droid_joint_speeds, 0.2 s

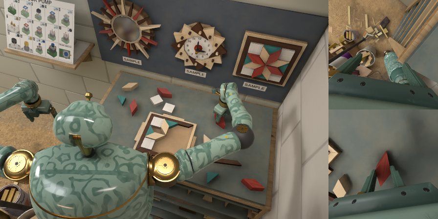R joints 107 70 -111 75 -111 92 -69, 498 -529 65, 0 0 -100, 72 -69 0, 38. L joints 113 74 -97 123 133 -113 86, 402 336 155, 1 0 -100, 0 -100 0, 110. Torso joints 286. Base. Camera -289 -239 1136, 61 1 -79, 2 -100 1

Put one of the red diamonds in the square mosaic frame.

[0.01, 0.01, 0.00, 0.02, -0.01, 0.01, 0.01, 1.00, 0.00, 0.00, 0.00, 0.00, 0.00, 0.00, 0.00, 0.00, 0.000, 0.000, 0.000, 0.00]
